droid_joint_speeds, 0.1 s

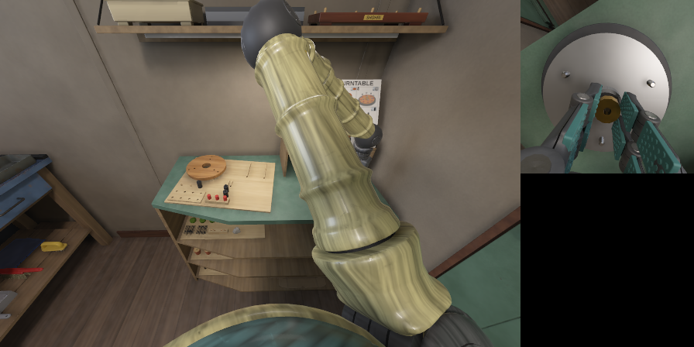R joints 127 0 -62 118 64 -53 153, 466 -644 87, 1 1 -100, 95 30 1, 25. Torso joints 634. Camera 126 -40 614, 69 -36 -63, -46 -89 0

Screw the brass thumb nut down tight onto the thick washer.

[0.00, 0.00, 0.00, 0.00, -0.01, 0.00, -0.01, 0.66, 0.000]
